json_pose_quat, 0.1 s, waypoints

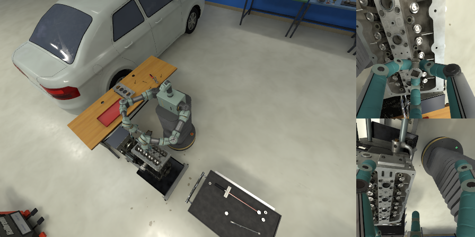R 508 -146 1032, -12 8 -99, -96 25 14, 142, tips 0 -82 146, 71 41 147, -71 41 147. L 607 79 1016, 17 1 -98, 92 35 16, 17, tips 0 16 146, 15 -8 145, -14 -9 145. Base. Camera 748 730 2515, -36 -34 -87, -57 82 -9
{"right": {"position": [0.508, -0.146, 1.032], "rotation": [0.023, 0.607, -0.791, -0.071], "gripper": 0.142, "thumb": [0.000, -0.082, 0.146], "index": [0.071, 0.041, 0.147], "middle": [-0.071, 0.041, 0.147]}, "left": {"position": [0.607, 0.079, 1.016], "rotation": [0.069, 0.569, 0.818, 0.052], "gripper": 0.017, "thumb": [0.000, 0.016, 0.146], "index": [0.015, -0.008, 0.145], "middle": [-0.014, -0.009, 0.145]}, "base": [0.000, 0.000, 0.000]}

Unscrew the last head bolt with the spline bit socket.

{"right": {"position": [0.507, -0.146, 1.032], "rotation": [0.024, 0.609, -0.790, -0.072], "thumb": [0.000, -0.083, 0.146], "index": [0.070, 0.040, 0.147]}, "left": {"position": [0.610, 0.079, 1.001], "rotation": [0.070, 0.571, 0.816, 0.053], "gripper": 0.003, "thumb": [0.000, -0.001, 0.137], "index": [-0.004, 0.003, 0.133], "middle": [0.005, 0.003, 0.133]}}
